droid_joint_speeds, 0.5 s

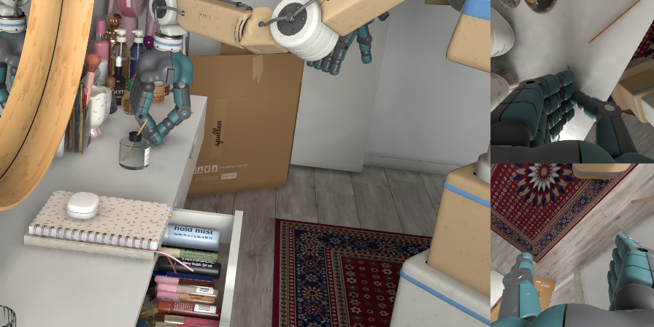R joints 50 12 47 14 -96 -84, 662 -242 93, 0 0 -100, 0 100 0, 156, tips 0 -96 181, 43 93 184, 14 93 184, -14 93 184, -43 93 184. L joints 36 28 52 23 -88 56, 597 446 25, 2 5 -100, -46 -89 -5, 0, tips 0 8 178, 43 -6 182, 14 -6 182, -14 -6 182, -43 -6 182. Torso joints 681. Camera -623 1373 605, 66 -65 -39, -67 -74 11

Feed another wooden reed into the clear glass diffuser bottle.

[0.00, 0.00, 0.00, 0.00, 0.00, 0.00, 0.00, 0.000, 0.000, 0.000, 0.000, 0.000, 0.000, 0.000, 0.000, 0.000, 0.000, 0.000, 0.000, 0.000, 0.000, 0.000, -0.09, -0.02, 0.17, 0.01, -0.04, -0.65, 1.00, 0.000, 0.000, 0.000, 0.000, 0.000, 0.000, 0.000, 0.000, 0.000, 0.000, 0.000, 0.000, 0.000, 0.000, 0.000, 0.000]
